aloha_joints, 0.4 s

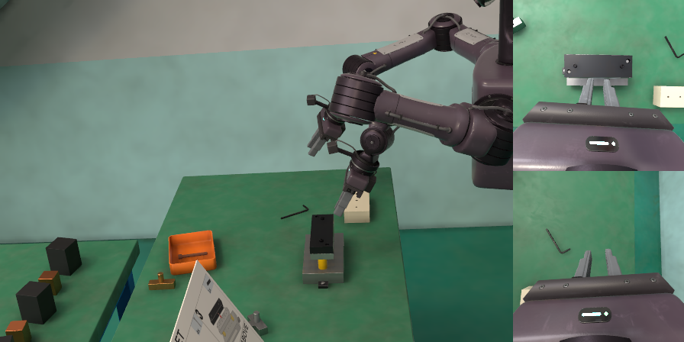R joints 102 52 -110 100 -54 -22 -72, 627 -250 157, 58 -3 -81, 34 -90 28, 26. L joints 116 26 -116 126 -74 -17 19, 447 105 156, 46 9 -88, 19 -98 0, 19. Torso joints 767. Base. Camera -62 1782 1053, 36 -84 -41, -93 -35 -9
[2.021, 0.453, -2.032, 2.207, -1.284, -0.291, 0.328, 0.17, 1.784, 0.904, -1.925, 1.742, -0.948, -0.376, -1.254, 0.23, 0.767, 0.000, 0.000, 0.000]

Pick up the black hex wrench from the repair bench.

[2.022, 0.454, -2.032, 2.205, -1.283, -0.290, 0.320, 0.17, 1.743, 0.868, -1.913, 1.684, -0.895, -0.244, -1.363, 0.19, 0.767, 0.000, 0.000, 0.000]
